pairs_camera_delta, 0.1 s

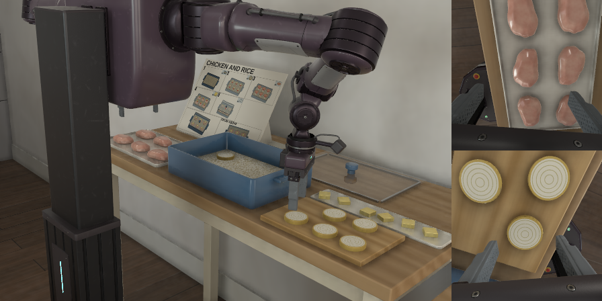R 170 113 1226, -2 95 31, -37 28 -89, 74. L -287 -132 1712, -2 95 32, 84 -16 52, 110. Base. Camera 560, 2 -95 -31

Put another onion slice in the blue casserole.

R: position x=+0 y=+0 z=+1 | L: position x=+0 y=+0 z=+0 | base forward=+0 left=+0 turn_left=+0.0
